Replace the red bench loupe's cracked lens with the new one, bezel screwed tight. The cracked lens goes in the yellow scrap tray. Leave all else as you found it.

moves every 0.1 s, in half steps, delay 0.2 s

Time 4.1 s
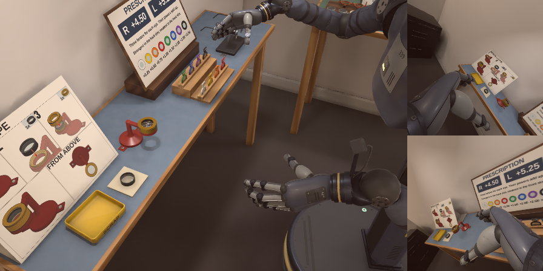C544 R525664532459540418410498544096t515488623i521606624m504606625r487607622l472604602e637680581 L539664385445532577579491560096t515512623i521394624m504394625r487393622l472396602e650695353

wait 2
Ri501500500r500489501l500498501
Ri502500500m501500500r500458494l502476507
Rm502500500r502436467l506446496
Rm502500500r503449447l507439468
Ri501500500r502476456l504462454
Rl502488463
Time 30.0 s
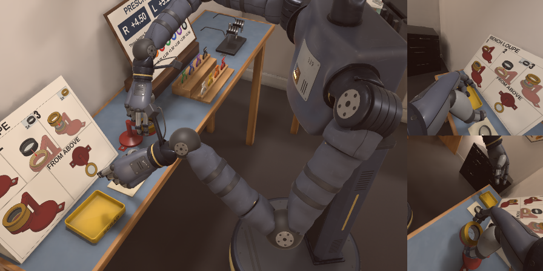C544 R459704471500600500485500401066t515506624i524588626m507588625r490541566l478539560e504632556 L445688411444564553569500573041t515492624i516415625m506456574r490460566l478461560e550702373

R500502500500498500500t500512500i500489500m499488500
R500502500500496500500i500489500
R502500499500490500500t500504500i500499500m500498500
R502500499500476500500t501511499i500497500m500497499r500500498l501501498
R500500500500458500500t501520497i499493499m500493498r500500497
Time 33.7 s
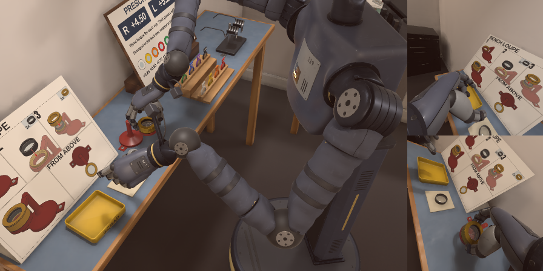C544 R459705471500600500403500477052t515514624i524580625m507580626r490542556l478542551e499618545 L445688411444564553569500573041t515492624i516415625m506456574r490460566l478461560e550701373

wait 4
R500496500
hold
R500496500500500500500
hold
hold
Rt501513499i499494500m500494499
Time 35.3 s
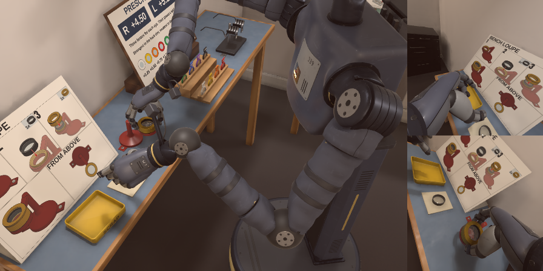C544 R459704470500600500401500486057t515511625i524582625m507582626r490542556l478542551e499618544 L445688411444564553569500573041t515492624i516415625m506456574r490460566l478461560e550701373

R500502500502588499500t500497500r500498506l500499503
R502502499502590499500r500499504l501498506
R502500499502590499500r500500503
R502500499502590499500r500500502l500500503
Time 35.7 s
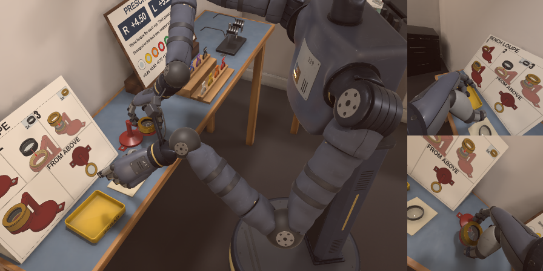C544 R459704471500600499413500550067t515506625i524587625m507587626r490540561l478541554e493623529 L445688411444564553568500573041t515492624i516415625m506456574r490460566l478461560e550701373

R502502499502590499500r500500502l500500502
R501502502502590499500t500501500r500500502e494512442
R500500500500590500500r500500502e496506446
R499498498500588500500r500500502
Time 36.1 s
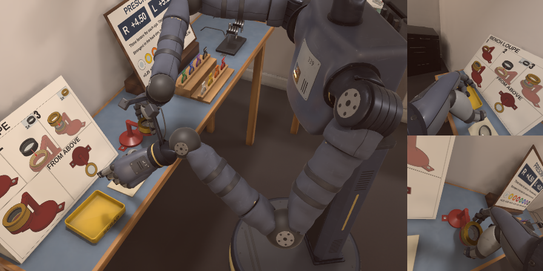C544 R459704470500600500457500591067t515506625i524587625m507587626r490540563l478540558e491628519 L445688411444564553568500573041t515492624i516415625m506456574r490460566l478461560e550701373

R500500500500588500500
R501500502500590500500e500514474 Le500498500
R501500502500590500500
R500500500500588500500
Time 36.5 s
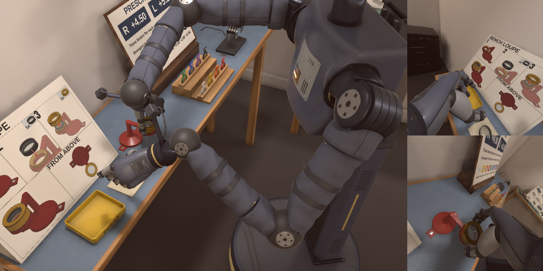C544 R459704470500600500525500597066t515506625i524587625m507587626r490540566l478539559e490631510 L445688411444564553568500573041t515492624i516415625m506456574r490460566l478461560e550702373

R500502500500588500500
R498500501500590500500e502516518
R499500503500590500500
R501500502500588500500
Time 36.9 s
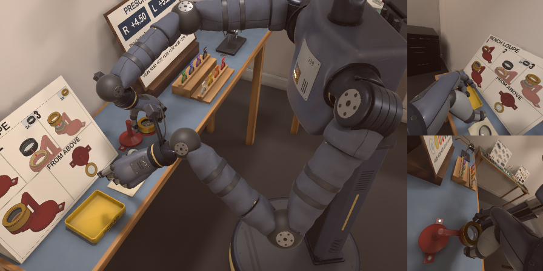C544 R459704470500600500581500558066t515506625i524587625m507587626r490540566l478539559e490635507 L445688411444564553569500573041t515492624i516415625m506456574r490460566l478461560e550701373

R501500502498588501500
R501498502498590501500
R501500502500590500500
R500500500500590500500
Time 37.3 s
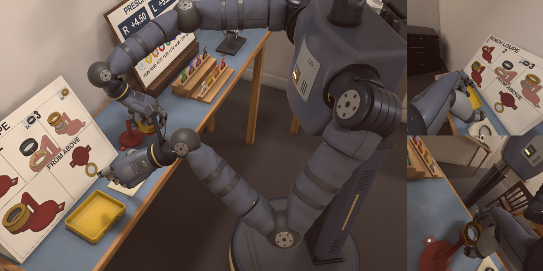C544 R459704470500600500600500493066t515506625i524587625m507587626r490540566l478539559e491638517 L445688411444564553569500573041t515492624i516415625m506456574r490460566l478461560e550702373

R500500500498590501500
R501500502498588501500
R503500501498588501500
R503500501499590503500
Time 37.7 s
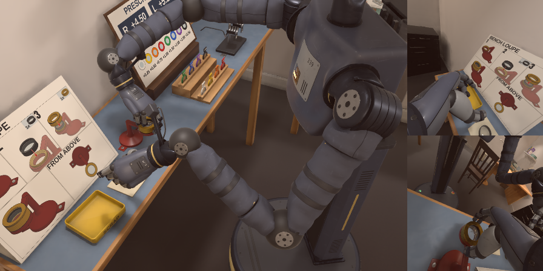C544 R459704470500600501572500431066t515506625i524587625m507587626r490540566l478539559e494638535 L445688411444564553569500573041t515492624i516415625m506456574r490460566l478461560e550702373

R500498500499588503500
R502498499498574501500
R502500499498556501500
R502500499498532501500
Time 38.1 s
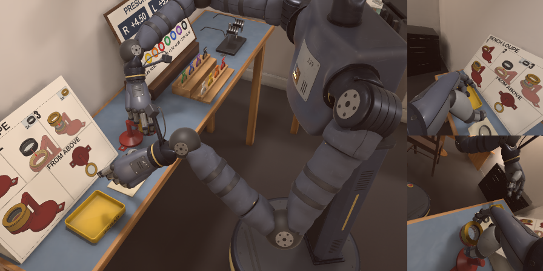C544 R459704471500600501512501401066t515506625i524587625m507587626r490540566l478539559e501634552 L445688411444564553569500573041t515492624i516415625m506456574r490460566l478461560e550702373

hold
hold
hold
hold
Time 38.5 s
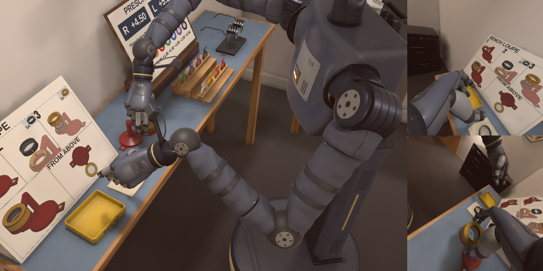C544 R459704470500600499484500401066t515506625i524587625m507587626r490540566l478539559e504630555 L445688411444564553569500573041t515492624i516415625m506456574r490460566l478461560e550702373

hold
hold
R501502502
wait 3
Rt500507500i500492500m500491500
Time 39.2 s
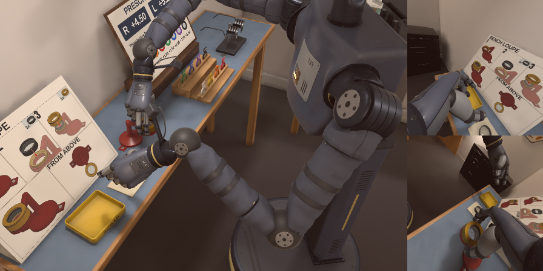C544 R459704471500600500485500401066t515506625i524587625m507587626r490540566l478539559e504630556 L445688411444564553569500573041t515492624i516415625m506456574r490460566l478461560e550702373

R501500497t500511500i500488500m500488500
R501500497503496501500t500511500m500493500
R500500500503490501500t500499500i499500500m500499499
R500500500500476500500t501508499i499497499m500496498r500500499
R500500500500458500500t501517498i499493499m499491498r500500497l501500497
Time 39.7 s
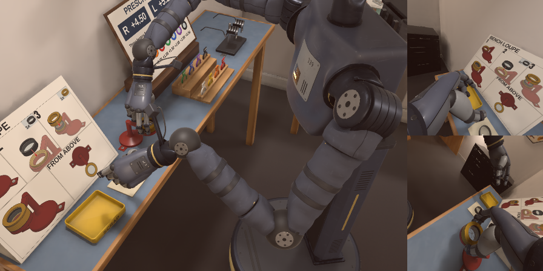C544 R459704470500600501487501401054t515511625i524580626m507580626r490540566l478539559e503630555 L445688411444564553569500573041t515492624i516415625m506456574r490460566l478461560e550702373

R500500500500434500500t501524496i499489498m499488497
R500498500500416500500t501522496i499489499r500500497
R500498500500408500500t501524496i499487499m500487497r500500497l501501498
R500498500500406500500t500523496l500501498
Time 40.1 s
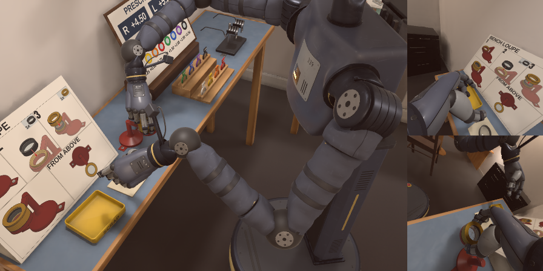C544 R459705471500600500527500404052t516513624i524580625m505580625r490540563l479539557e501635551 L445688411444564553569500573041t515492624i516415625m506456574r490460566l478461560e550702373

R500498500500406500500r500500497l500500498
R499498498502406499500r500500497l500500498
R499498498503406501500
R502498499501406502500r500501498l500501498
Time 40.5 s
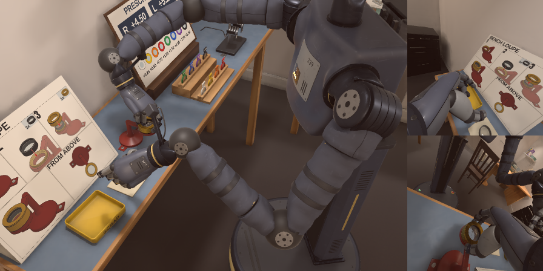C544 R459704471500600499583500445052t516513624i524579626m505579625r490540560l479540554e494639534 L445688411444564553568500573041t515492624i516415625m506456574r490460566l478461560e550702373

R502498499501406502500
R499498498501406502500
R499498498501406502500t499524495m501488497r499501499l500501499e498482449
R501498497501406502500
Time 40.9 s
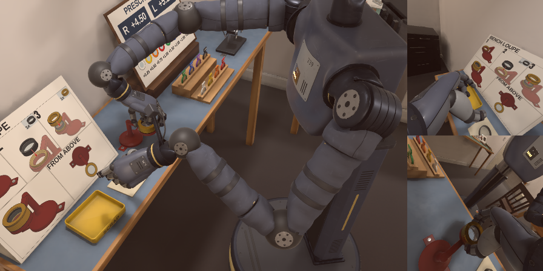C544 R459704471500600499599500513052t516512624i524579626m506579625r491541558l479541552e491639516 L445688411444564553569500573041t515492624i516415625m506456574r490460566l478461560e550702373

R501498497501406502500
R501498497501406502500t498524496r500502499
R501498497501406502500
R502496499499404503500
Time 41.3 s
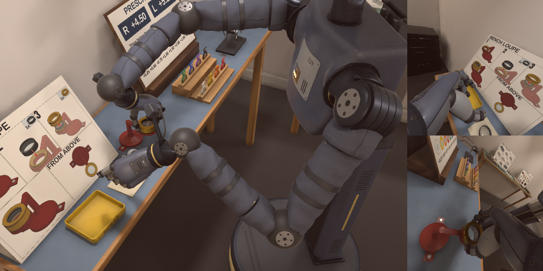C544 R459704471501600499566500575052t516513624i524579626m507579625r490541557l478542551e490635508 L445688411444564553569500573041t515492624i516415625m506456574r490460566l478461560e550701373

R502496499499404503500e501458523
R502496499501406502500
R502496499499406503500
R502494499498406501500
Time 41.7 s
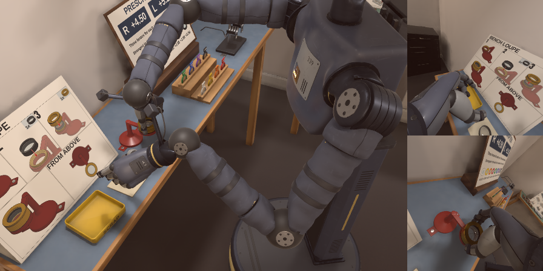C544 R459704471501600500500500600052t515512624i524579626m507579625r490543556l478542551e490628511 L445688411444564553569500573041t515492624i516415625m506456574r490460566l478461560e551701373

R502494499498404501500
R502494499498404501500
R503492501498406501500
R503492501498406501500
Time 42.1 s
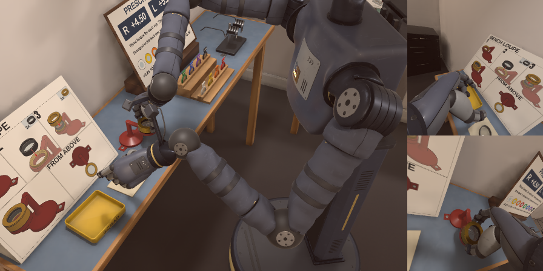C544 R458704470501600500428500569052t515512624i524579626m507579625r490543556l478542551e492620523 L445688411444564553569500573041t515492624i516415625m506456574r490460566l478461560e551701373

R503492501498404501500e526470574
R503492501498408501500
R504494500498422501500e527494571
R503496501497440499500e522516560
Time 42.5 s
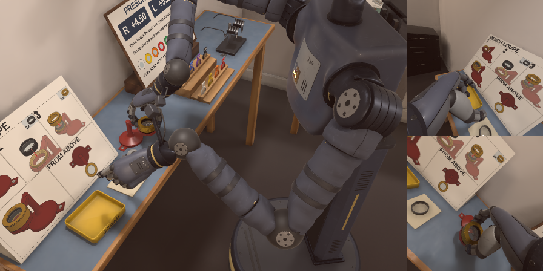C544 R458704470500600501401500514052t514512624i524579626m507579625r490543556l478542551e495616534 L445688411444564553569500573041t515492624i516415625m506456574r490460566l478461560e551701373

R502498499497466499500
Rt503524496
R502498499
hold
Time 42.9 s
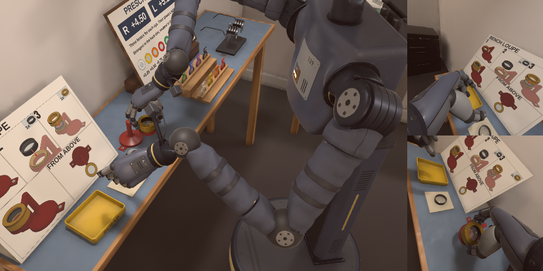C544 R459703471500600500403500478052t512513624i524579626m507579625r490543556l478542551e500616545 L445688411444564553569500573041t515492624i516415625m506456574r490460566l478461560e551701373

R500498500500500500500
hold
R500490500 L503500508499502498500
R500474500 L508504523
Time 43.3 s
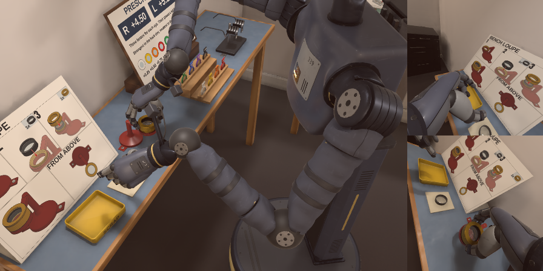C544 R459703470500600500403500477052t514512624i524579626m507579625r490543556l478542551e500616546 L445688411444564553569500573041t515492624i516415625m506456574r490460566l478461560e551701373

R503460508498502501500 L516508547497504499500
R504452521495506503500 L524514570497506499500
R505454542493512507500 L529516586499508498500e498506523
R507464562490520511500 L530516590498508497500e488496508
